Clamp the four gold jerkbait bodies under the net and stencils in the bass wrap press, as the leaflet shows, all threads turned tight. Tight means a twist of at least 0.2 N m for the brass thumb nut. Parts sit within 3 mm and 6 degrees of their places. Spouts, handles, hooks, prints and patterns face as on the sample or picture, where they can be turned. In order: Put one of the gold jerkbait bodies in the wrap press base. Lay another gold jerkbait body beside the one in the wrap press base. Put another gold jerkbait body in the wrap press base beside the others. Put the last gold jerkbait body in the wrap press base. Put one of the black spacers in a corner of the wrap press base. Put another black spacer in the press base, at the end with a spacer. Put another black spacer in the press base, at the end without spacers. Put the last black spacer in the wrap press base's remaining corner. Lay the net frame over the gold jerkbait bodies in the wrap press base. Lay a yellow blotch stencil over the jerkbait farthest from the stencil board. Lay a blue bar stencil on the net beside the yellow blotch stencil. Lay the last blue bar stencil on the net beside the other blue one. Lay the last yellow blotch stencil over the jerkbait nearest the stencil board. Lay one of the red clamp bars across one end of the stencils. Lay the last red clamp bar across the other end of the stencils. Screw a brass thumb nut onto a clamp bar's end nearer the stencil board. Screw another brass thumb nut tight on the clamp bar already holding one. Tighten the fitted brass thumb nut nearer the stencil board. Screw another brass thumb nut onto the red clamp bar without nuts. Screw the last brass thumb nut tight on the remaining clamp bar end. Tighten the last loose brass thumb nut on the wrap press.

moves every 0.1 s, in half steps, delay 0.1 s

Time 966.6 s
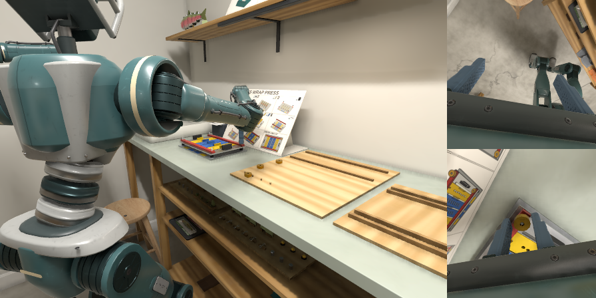C516 R514570518500600500502500400032e515529444 L344524510500600501596500470110e291475456

R500500500500390500500
R500500500500390500500
R500500500500390500500
R500500500500390500500
R500500500500390500500
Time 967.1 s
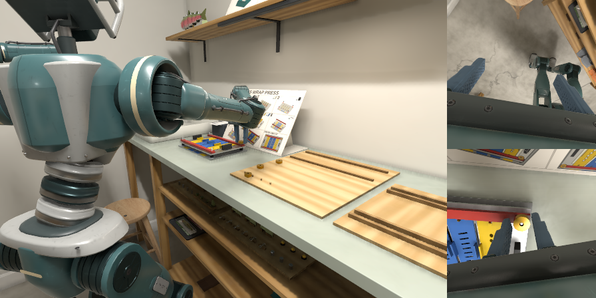C516 R514570518500600500586500449032e517526443 L344524510500600501596500470110e291475456

R500500500500390500500e500500500
R502500499499390498500
R500500500499390498500
R500498500500390500500
R500500500500390500500
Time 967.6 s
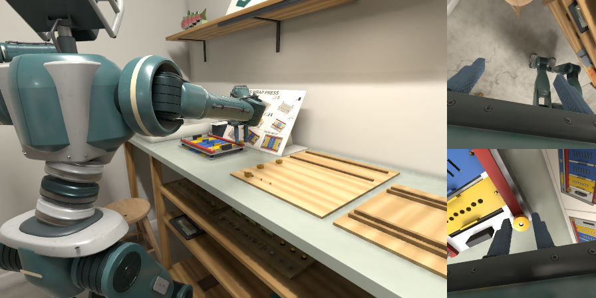C516 R514570518500600500589500546032e517524443 L344524510500600501596500470110e291475456

R500500500500390500500
R500500500500390500500
R500500500500390500500
R500500500500388500500
R500500500500388500500
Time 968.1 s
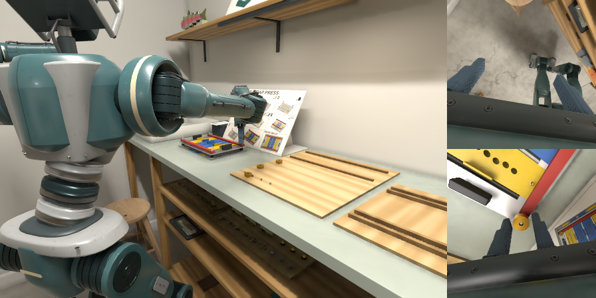C516 R514570518500600500507500600032e518522443 L344524510500600501596500470110e291475456

R500500500499390498500
R500500500499390498500
R500500500500390500500
R500500500500390500500
R500498500500398500500
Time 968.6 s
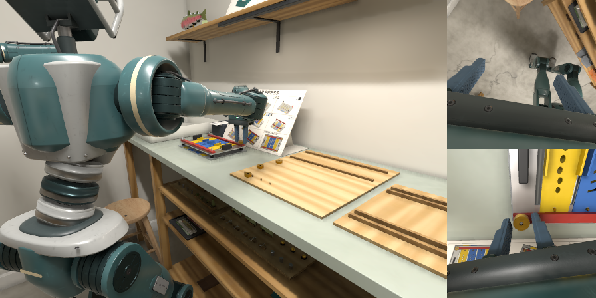C516 R514570518500600500419500559032e519520443 L344524510500600501596500470110e291475456

R500500500500434500500
hold
hold
R500500500
R500500500500508500480
